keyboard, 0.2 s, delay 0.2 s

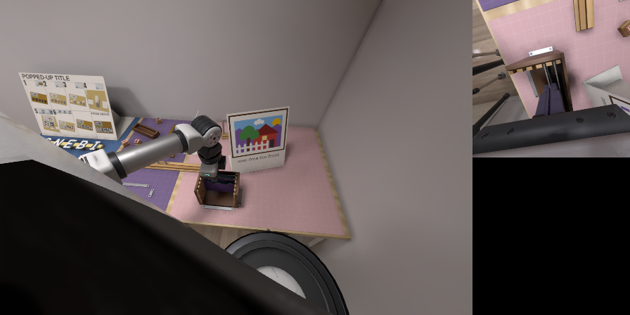R -78 515 316, 0 100 -1, 10 1 100, 1. Base. Head 28 51. Camera 626, 0 78 62, 100 0 0

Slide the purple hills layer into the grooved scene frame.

> r2 z11
